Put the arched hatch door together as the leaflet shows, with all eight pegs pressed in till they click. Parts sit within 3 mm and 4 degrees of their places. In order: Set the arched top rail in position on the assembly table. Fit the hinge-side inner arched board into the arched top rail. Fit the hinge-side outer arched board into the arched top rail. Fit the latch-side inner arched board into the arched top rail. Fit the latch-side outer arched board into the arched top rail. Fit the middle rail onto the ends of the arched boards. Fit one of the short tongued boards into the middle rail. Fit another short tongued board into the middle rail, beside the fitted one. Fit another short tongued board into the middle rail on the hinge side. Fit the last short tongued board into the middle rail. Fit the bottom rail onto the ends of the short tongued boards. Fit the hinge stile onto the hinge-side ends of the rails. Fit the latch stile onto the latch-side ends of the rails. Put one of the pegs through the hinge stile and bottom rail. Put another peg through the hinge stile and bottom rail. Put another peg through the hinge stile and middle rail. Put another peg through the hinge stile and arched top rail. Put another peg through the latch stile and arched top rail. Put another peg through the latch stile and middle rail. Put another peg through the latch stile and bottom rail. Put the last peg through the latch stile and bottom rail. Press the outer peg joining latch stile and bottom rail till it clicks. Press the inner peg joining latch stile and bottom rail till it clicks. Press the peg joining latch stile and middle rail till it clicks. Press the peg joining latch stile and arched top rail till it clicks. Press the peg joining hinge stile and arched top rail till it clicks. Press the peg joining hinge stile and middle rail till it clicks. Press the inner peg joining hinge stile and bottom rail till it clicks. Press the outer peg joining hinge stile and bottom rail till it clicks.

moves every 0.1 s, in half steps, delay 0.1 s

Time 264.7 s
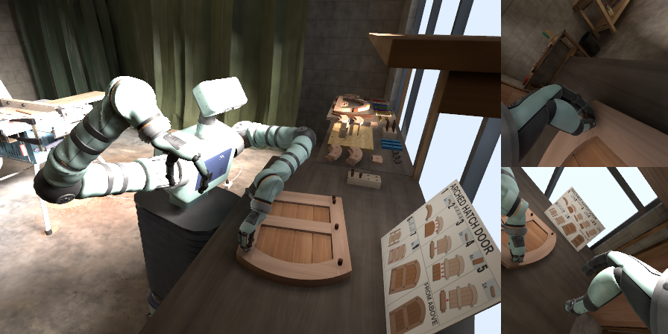C526 R469576382500600500596500471059t512503604i518575605m503575605e393581393 L501651421502600499556499583005t512471604i520453605m505452605e552592501

Lt500501500i500499500m500499500
Lt500501500i500499500m500498500
Lt500502500i500498500m500498500
Lt500502500i500498500m500498500
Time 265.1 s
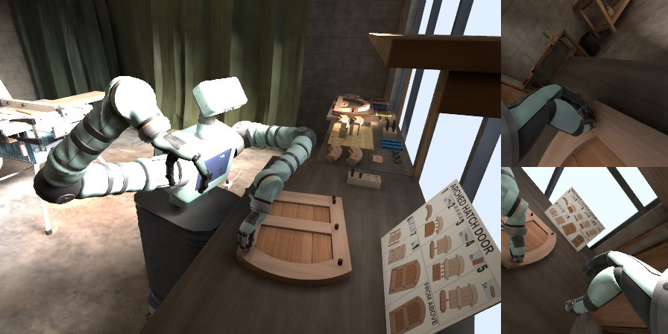C526 R469576382500600500596500471059t512503604i518575605m503575605e393581393 L501651421502600500556499583008t512472604i520451605m505451605e552592501

Lt500506500i500493500m500493500
Lt501504500
Lt501503500
Li500498500
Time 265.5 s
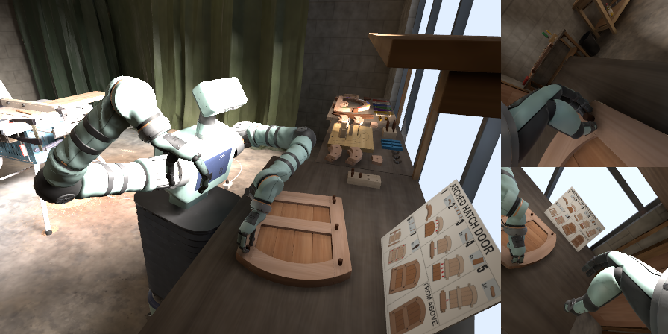C526 R469576382500600500596500471059t512503604i518575605m503575605e393581393 L501651421502600500556499583019t512476604i520446605m505445605e552592501

hold
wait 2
L500474504t500503500i500498500m500498499
L507452509498496499500m500498499
L529444532498482499500m500499500
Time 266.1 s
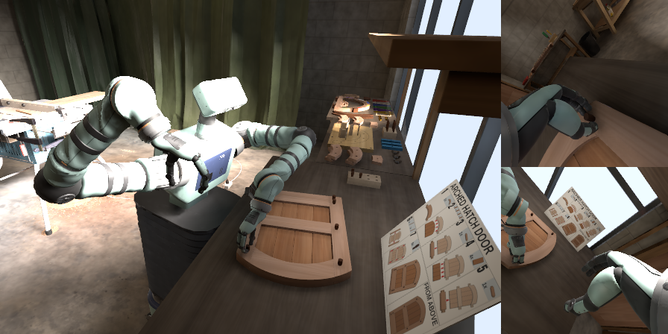C526 R469576382500600500596500471059t512503604i518575605m503575605e393581393 L501649421502600500556499583022t512478604i520443605m505443605e552591501

L556446557500466500500
L576460577500454500500e533434591
L589476591500448500500e530442602
L596488596501444503500e524456604
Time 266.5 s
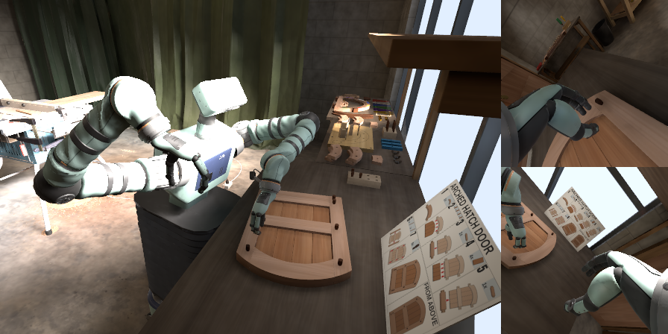C526 R469576382500600500596500472059t512503604i518575605m503575605e392581393 L512639431503600499536500593025t512480604i520442605m505442605e557579515

L596496596501442503500
L596498594502442501500
L598498595502444501500
L597498597502444501500
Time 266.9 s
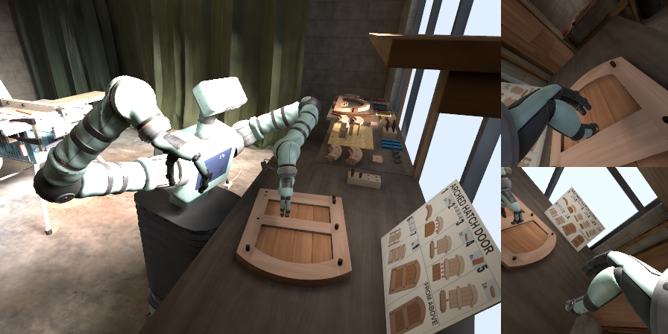C526 R469576382500600500596500471059t512503604i518575605m503575605e392581393 L533638452501600499494501600025t512480604i520442605m505442605e562571539

L597498597503442499500
L597498597501442498500
L596498596501442498500
L596498596502442501500e483508580
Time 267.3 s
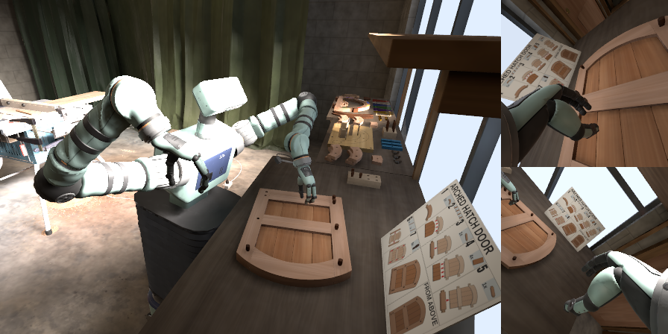C526 R469576382500600500596500471059t512503604i518575605m503575605e392581393 L555638472501600499453501588025t512480604i520442605m505442605e562572562

L598498595502442501500e480508572
L597498597501442498500e479512563
L597498597501442498500
L597498597502442501500
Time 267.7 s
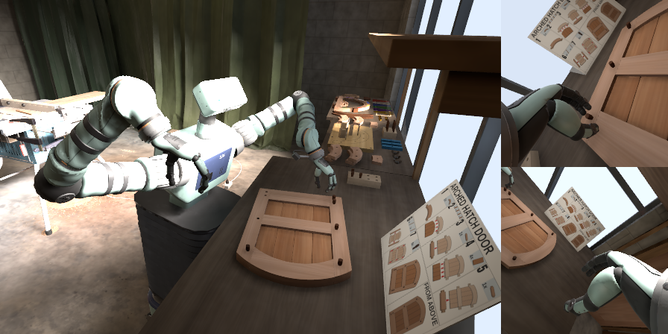C526 R469576382500600500596500471059t512503604i518575605m503575605e392581393 L576638492500600500420501560025t512480604i520442605m505442605e558574579

L597500597502442501500
L598500595501442498500
L598498595501442498500
L597498597501442498500
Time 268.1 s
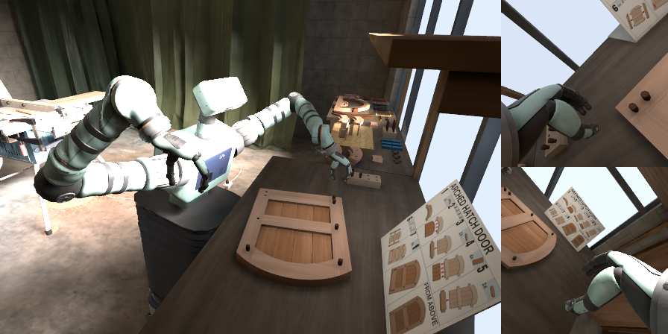C526 R469576382500600500596500471059t512503604i518575605m503575605e392581393 L598638512500600499402500521025t512480604i520442605m505442605e554578589

L597498597501442498500e505502493
L596504596503444499500e510496482
L589508591503446499500
L569510572501456498500
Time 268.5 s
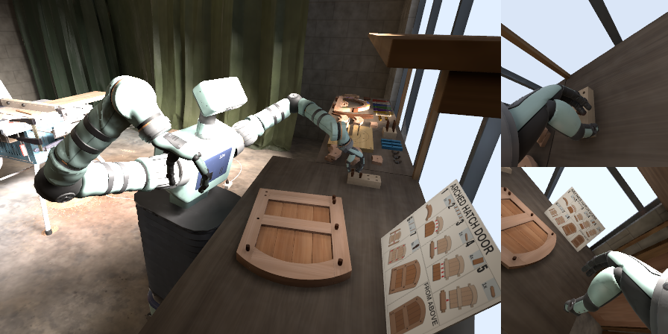C526 R469576382500600500596500471059t512503604i518575605m503575605e392581393 L619639533499600499402499478026t512480604i520442605m505442605e554579589

L548510549501470498500
L524504526
L505500509501496498500
hold
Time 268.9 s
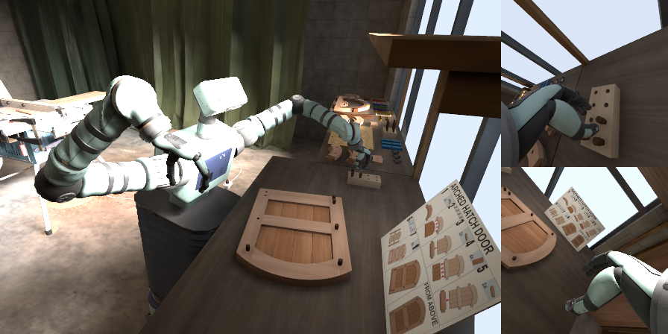C526 R469576382500600500596500471059t512503604i518575605m503575605e392581393 L631641544499600499410499457026t512480604i520442605m505442605e557580586

hold
hold
hold
hold
hold
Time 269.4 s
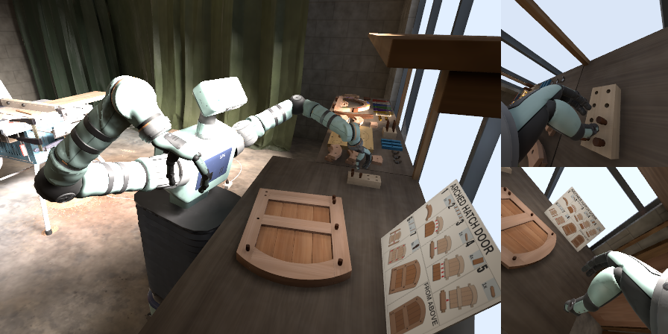C526 R469576382500600500596500471059t512503604i518575605m503575605e392581393 L631641544500600499410500456026t512480604i520442605m505442605e557580586

L498496499
hold
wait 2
L498510499502500501500
L500524500
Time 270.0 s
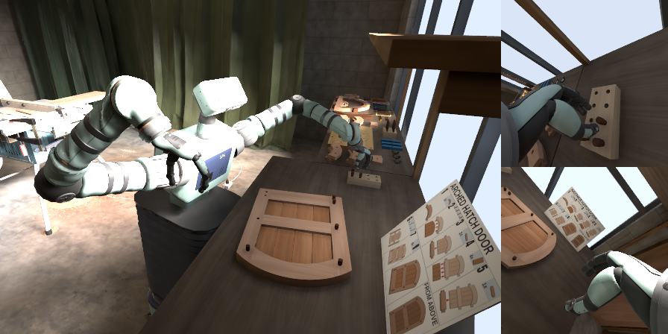C526 R469576382500600500596500471059t512503604i518575605m503575605e392581393 L631641543500600499410500456026t512480604i520442605m505442605e557580586

L500534500
L499536502
L497524501
L497506501t500498500i500502500m500503500
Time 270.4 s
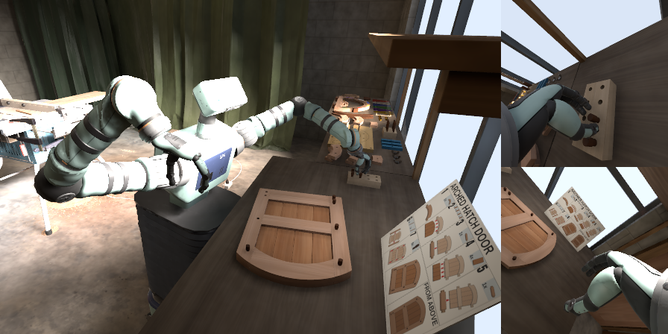C526 R469576382500600500596500471059t512503604i518575605m503575605e392581393 L631648543500600500410500456026t512480604i520442605m505442605e558582584

Lt500496500i500504500m500505500
Lm500505500
Lt500496500i500504500m500505500
Li500504500m500505500
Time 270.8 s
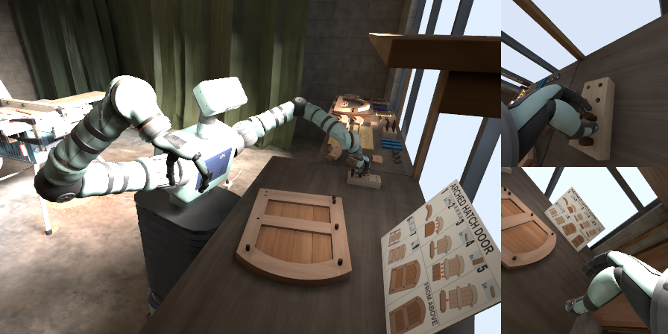C526 R469576382500600500596500471059t512503604i518575605m503575605e392581393 L631650543500600500410500456019t513477604i520445605m505446605e559582584

Lt500497500i500504500m500505500
Lt500497500i500504500m500505500
Lt500497500i500504500m500505500
Lt500497500i500505500m500505500
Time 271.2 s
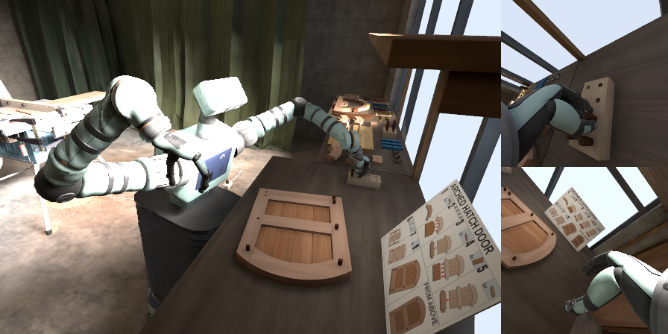C526 R469576382500600500596500471059t512503604i518575605m503575605e392581393 L631650543500600500410500456010t513474604i520450605m505452605e559582584

Lt500501500i500505500m500501500
Lt500498499i499501499m500501499
Lt501493498i499502499m500503498
Lt501491498
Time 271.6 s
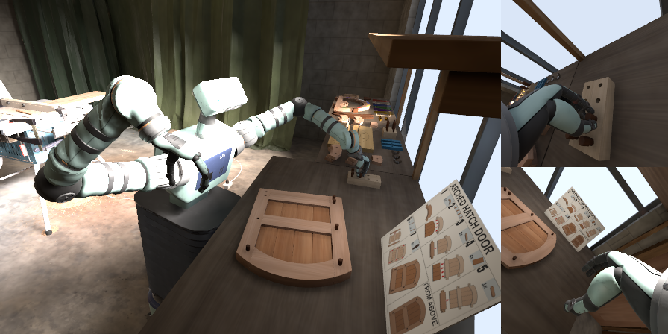C526 R469576382500600500596500471059t512503604i518575605m503575605e392581393 L631649543500600500410500456008t513474604i521453606m505454606e559582584

hold
Li499504498
Li499505498m500503498
hold
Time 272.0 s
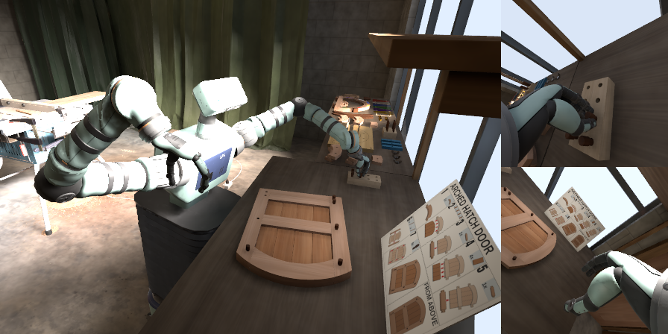C526 R469576382500600500596500471059t512503604i518575605m503575605e392581393 L631650543500600500410500456005t513471604i520451606m505455605e559582584

hold
L497488501t500493498m500503499
L497474501
L499458502
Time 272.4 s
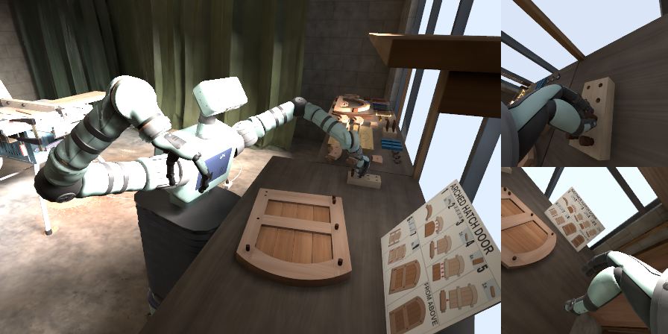C526 R469576382500600500596500471059t512503604i518575605m503575605e392581393 L631649543500600500410500456005t513471604i520452605m505455605e558582584

L497446501t501492498
L489442495501506498500i499505498
L476440485501516498500
L452440470500532500500i498506498m499504498
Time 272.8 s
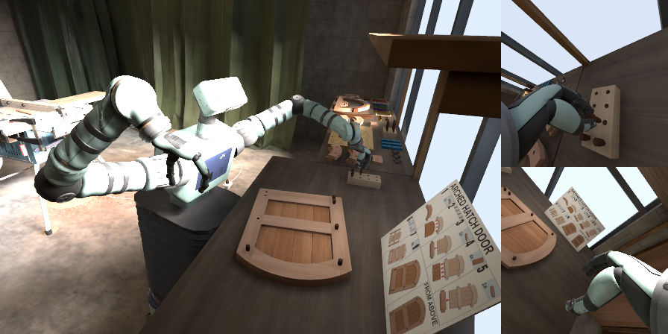C526 R469576382500600500596500471059t512503604i518575605m503575605e392581393 L630639543500600500409500458005t513471604i521452605m506455605e556580586

L430442454499550502500t501491497
L417460446501558503500
L412482442502562501500
L413494440500564500500
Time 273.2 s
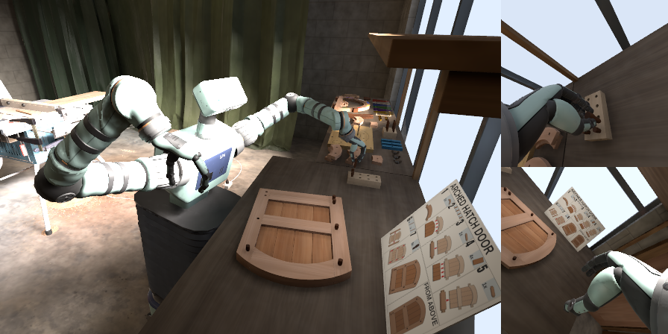C526 R469576382500600500596500471059t512503604i518575605m503575605e392581393 L617628534500600501401501490005t513471604i520451605m505456605e551579594

L411498439499564502500
L410498441499564502500
L410498441498564504500
L410500441498564504500
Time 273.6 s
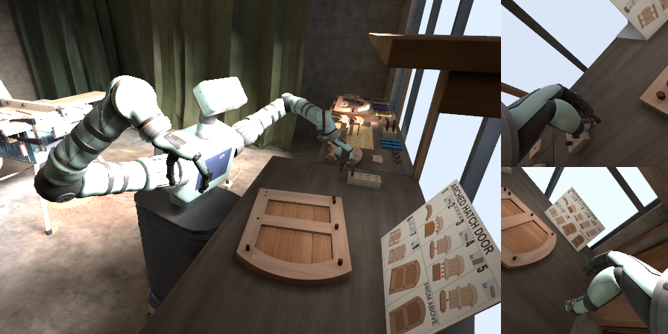C526 R469576382500600500596500471059t512503604i518575605m503575605e392581393 L597627521502600501407501537005t513471604i520451605m505456605e547581599

L413500440499562502500e501486492
L413498440499562502500e507484483
L410498441499564502500
L410500441499564502500
